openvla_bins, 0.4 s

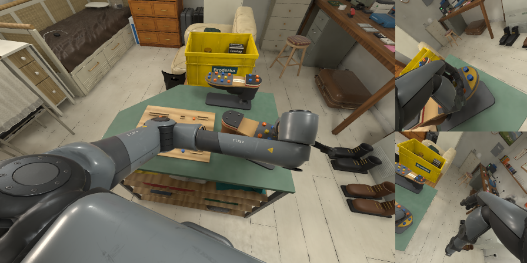R 477 -130 208, 0 61 79, 36 -74 57, 96, tips 17 -13 122, 29 106 123, 6 107 125, -18 107 121. L 296 40 553, 1 60 80, -48 70 -53, 0, tips 18 -37 105, 24 -50 107, 6 -44 70, -13 -41 62. Base. Head 21 53. Camera 1367, 0 -61 -79

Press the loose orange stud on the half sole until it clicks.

128 128 128 128 128 128 255 128 128 128 128 128 128 128 128 128 128 128 128 127 127 127 128 127 128 0 128 126 127 128 130 126 128 128 126 128 128 127 128 128 128 128 128
